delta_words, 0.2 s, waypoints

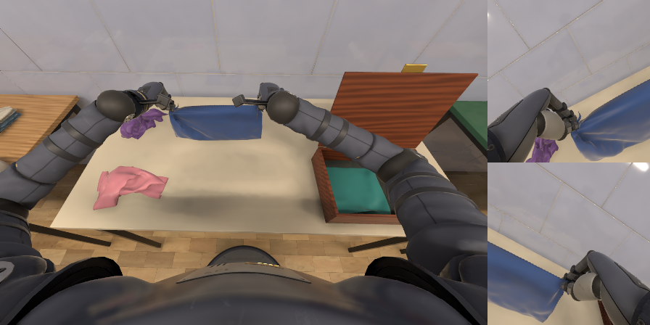R 58 403 493, -12 91 38, 6 -38 92, 0, tips 15 43 124, 22 50 126, 6 47 125, -12 47 122, -28 49 109. L -258 402 496, 14 91 38, 5 38 -92, 0, tips 17 -38 125, 22 -50 126, 6 -48 126, -13 -47 121, -28 -49 109. Base. Head 0 57. Camera 623, 0 84 54, 100 0 0

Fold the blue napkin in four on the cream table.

R down 9 near 11 tipaway 0 open 1t503528486i497482492m500492496r500501500l500501500 L down 10 near 11 tipnear 1t502466483i496519491m498510495r500500500l500500500 B500500500
